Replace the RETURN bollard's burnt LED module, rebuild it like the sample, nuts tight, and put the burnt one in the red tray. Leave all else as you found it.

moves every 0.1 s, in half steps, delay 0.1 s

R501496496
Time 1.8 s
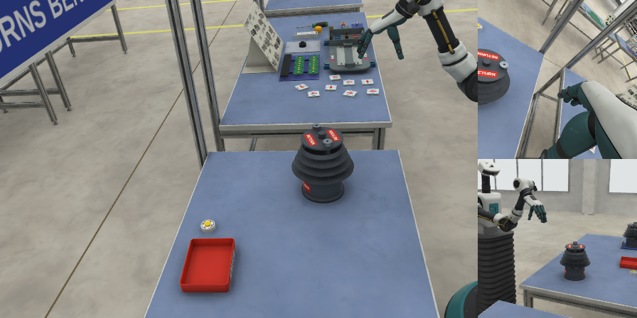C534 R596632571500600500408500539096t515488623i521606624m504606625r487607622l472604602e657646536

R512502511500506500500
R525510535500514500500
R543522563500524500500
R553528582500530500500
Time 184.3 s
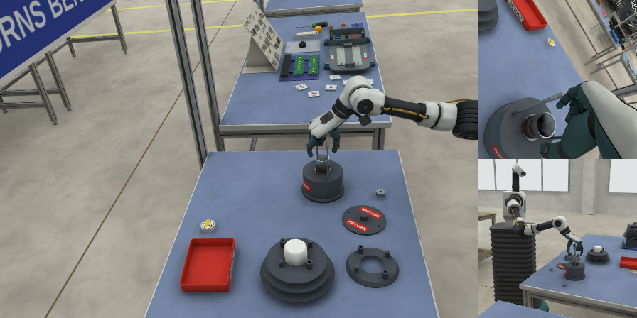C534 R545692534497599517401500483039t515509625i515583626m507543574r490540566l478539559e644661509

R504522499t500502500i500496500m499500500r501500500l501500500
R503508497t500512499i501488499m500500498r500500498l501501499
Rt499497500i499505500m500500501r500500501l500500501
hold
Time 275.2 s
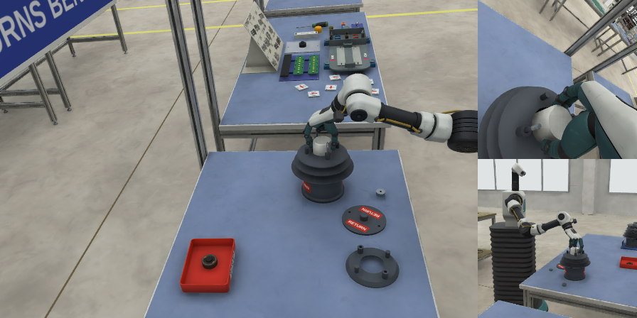C534 R545685535503600504413500549051t516513624i524578625m507579626r490543556l478542551e638664501

R504500499
hold
hold
R502492499
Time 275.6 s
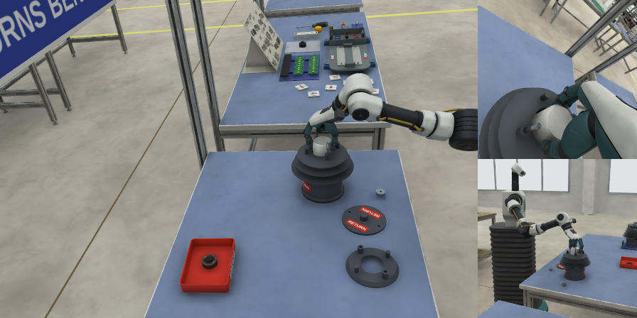C534 R545685535501600502413500549051t516512624i524578625m507579626r490543556l478542551e639664502

R502492499500500500500
hold
hold
hold
R503492497
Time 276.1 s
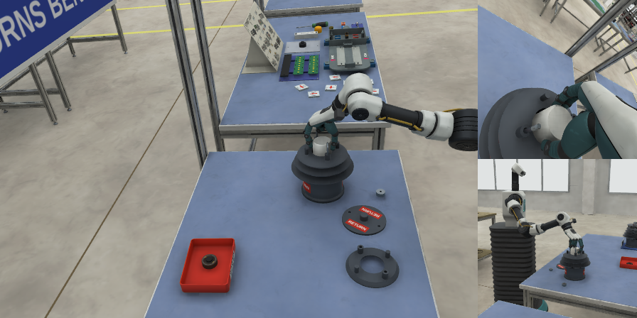C534 R545685535501600502413500550051t515512624i524578625m507579626r490543556l478542551e639664502

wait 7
R502496499t499524496i499488499m500487497
Rt499511499i500495500m500494499
Rt500499500i500501500m500501500
Rt500498500i500503500m500503500
Rt500496500i500505500m500504500
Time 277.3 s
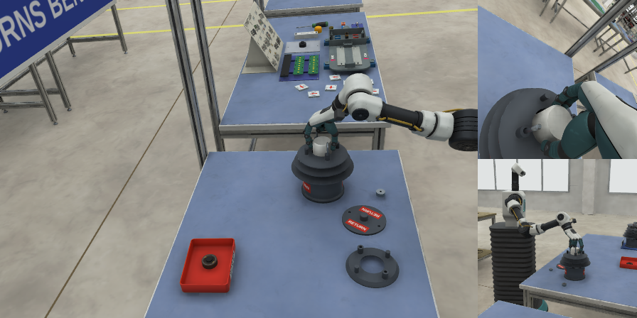C534 R545685535501600502413500550053t515511624i524579626m507580626r490543556l478542551e639664501

R505496497t500489500i500512500m500513500r500499502l500499501
Rt500488500i500512500r500498506l501498505
Rt500492500r500498504l500498503
Rt500498500r500497504l501498505
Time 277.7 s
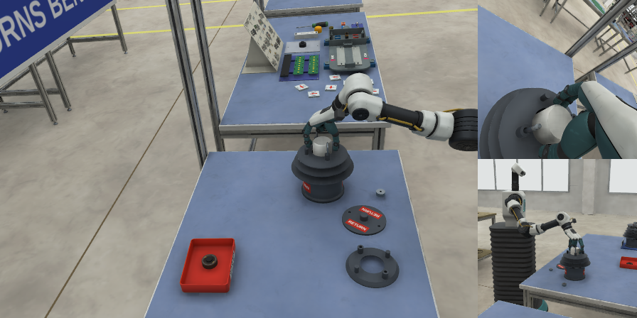C534 R545685535501600502413500549074t515501625i524590626m507591626r490542558l478541552e639664502

R502480499t500501500r500498504l500500503
R502458500l500500503
R504432501500498500500t500501500l500500502
R505418497r500500502
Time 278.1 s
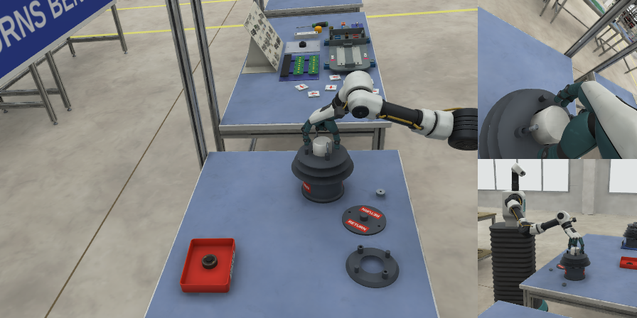C534 R545682535501600502413500550079t515499624i524593626m507594626r490539563l478540557e638663502

R508408483500492500500l501500501
R513412464500484500500r500501501l501500501
R521440435500474500500r500501501
R530484408498468500500
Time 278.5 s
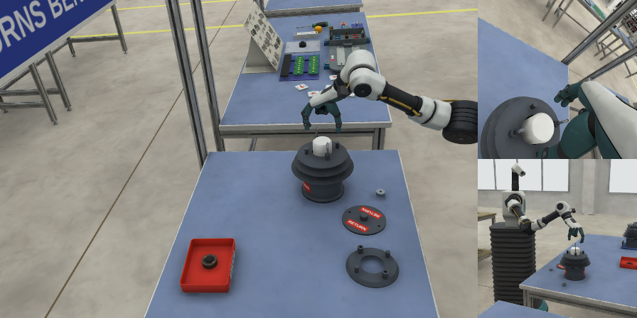C534 R546666532501600502411500545078t515500624i524593626m507594626r490539565l479539559e635657503

R534524391498466500500
R534542389498466500500
R534552391498466500500
R531560392498466500500
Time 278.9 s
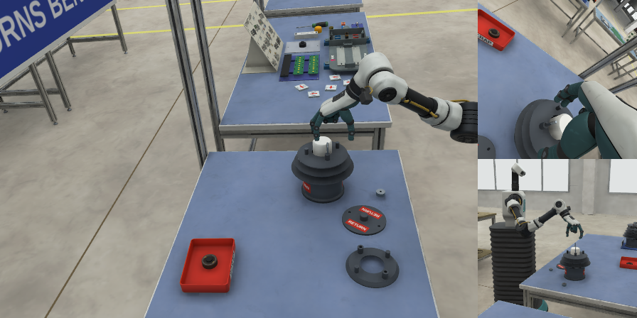C534 R552669511501600503402500522078t515500624i524593626m507594626r490540566l479539559e645664507

R530562396496466499500
R530564396496466499500
R530564398498466501500
R530566398498466501500
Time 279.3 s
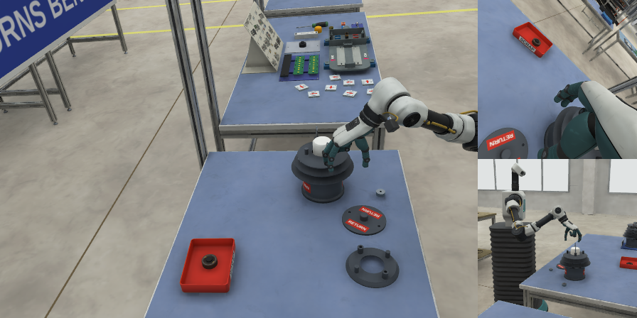C534 R557679493501600502400501502078t515500624i524593626m507594626r490540566l479539559e650670505

R529566400498466500500
R529566402498466500500
R529568402498468500500
R530568404500468500500
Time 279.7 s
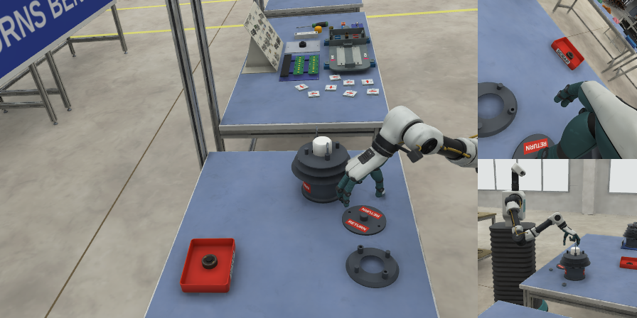C534 R563693474500600501402500479078t515500624i524593626m507594626r490540566l479539559e655683493

R527562410500470500500
R524554421500472500500
R519544437498478500500
R515532452498484500500
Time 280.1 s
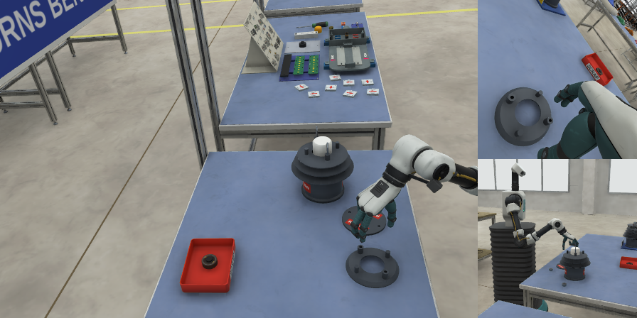C534 R568706456500600501409500459078t515500624i524593626m507594626r490540566l479539559e659694476

R509518471500490500500
R505506487
hold
hold
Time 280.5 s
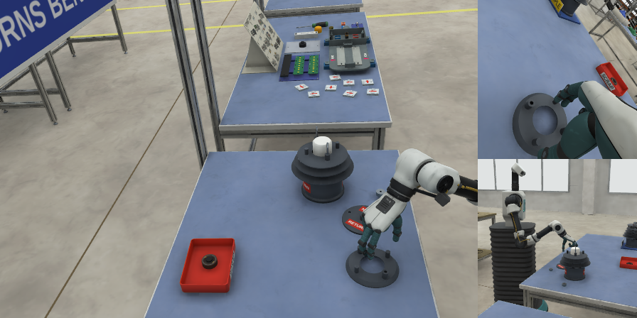C534 R570711450500600500412500452078t515500624i524593626m507594626r490540566l479539559e661697470

hold
hold
R500498498
R499498498
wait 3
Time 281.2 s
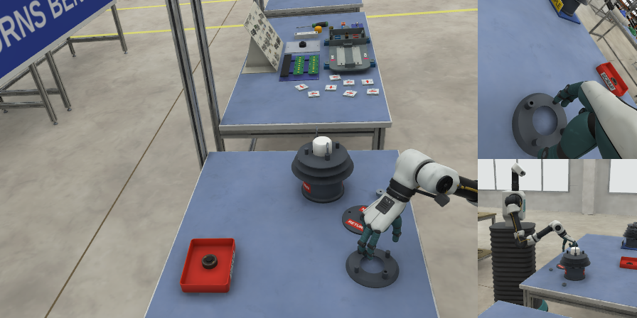C534 R569711450500600500412500452078t515500624i524593626m507594626r490540566l479539559e661696469

Ri496498501m497510499
Ri498511498m498511499
Rm498511499
Ri501511497m500511498
Ri501511497m500511498
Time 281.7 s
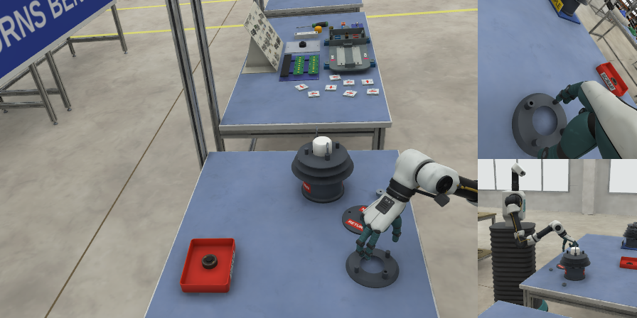C534 R569711450500600500412500452088t515500624i522601625m505604625r490540566l479539559e661696469

Ri501511496m500511497
Ri500510496m500511497
Ri500509496m500510497
Ri500510495m500508498
